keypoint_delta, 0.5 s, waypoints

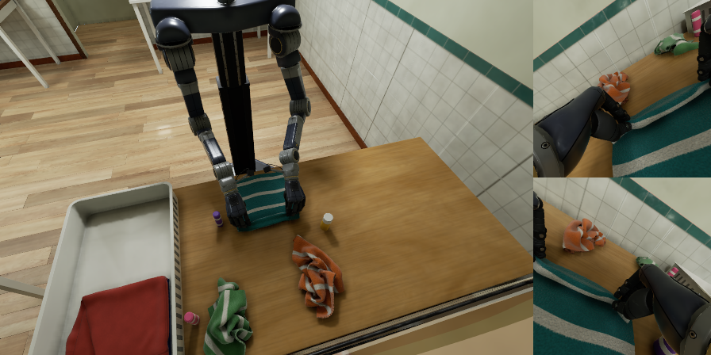R -89 897 430, 26 92 -31, 24 -37 -90, 3, tips 17 32 125, 22 50 126, 3 50 127, -12 47 122, -28 48 109. L 85 896 477, -7 91 -40, -24 37 90, 0, tips 17 -34 125, 21 -50 126, 6 -49 127, -12 -47 122, -28 -49 109. Base. Camera 1733, -1 80 59, 100 1 0

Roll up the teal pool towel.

R508490480485510556488519545t498500499i499510500m501512499r499516501l499515501 L504491479488509548486519554t498498497i500492500m499488498r499483501l498486501 B500500500
